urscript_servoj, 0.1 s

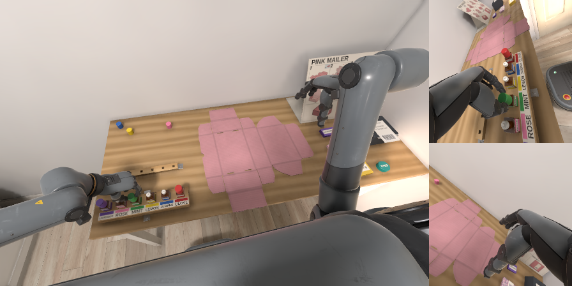R joints 6 16 23 138 26 -111 -2, 436 -382 321, 0 0 -100, 100 0 0, 96, tips 17 -13 122, 29 106 123, 6 107 125, -18 107 121. L joints 25 89 -70 132 60 -26 -8, 373 228 91, -4 9 -100, -43 90 10, 10, tips 16 -28 123, 25 -63 125, 6 -45 63, -14 -43 56. Torso joints 770. Base. Camera 120 -15 712, 54 -12 -83, -21 -98 0
servoj([0.1058, 0.2762, 0.4092, 2.4118, 0.4472, -1.9359, -0.0372]) # right
rq_move(0) # right
set_thumb([0.017, -0.013, 0.122]) # right
set_index([0.029, 0.106, 0.123]) # right
set_middle([0.006, 0.107, 0.125]) # right
set_ring([-0.018, 0.107, 0.121]) # right
servoj([0.4354, 1.5550, -1.2165, 2.3083, 1.0551, -0.4544, -0.1483]) # left
rq_move(229) # left
set_thumb([0.016, -0.028, 0.123]) # left
set_index([0.025, -0.063, 0.125]) # left
set_middle([0.006, -0.045, 0.063]) # left
set_ring([-0.014, -0.043, 0.056]) # left
set_torso([0.770])
set_base([0.000, 0.000, 0.0000])

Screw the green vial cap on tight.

servoj([0.1069, 0.2765, 0.4077, 2.4111, 0.4467, -1.9368, -0.0359]) # right
servoj([0.6141, 1.5151, -1.2730, 2.2429, 1.5221, -0.5884, -0.7504]) # left
rq_move(255) # left
set_thumb([0.020, -0.047, 0.118]) # left
set_index([0.023, -0.044, 0.117]) # left
set_middle([0.006, -0.045, 0.064]) # left
set_ring([-0.013, -0.043, 0.056]) # left
set_base([0.000, 0.000, 0.0004])
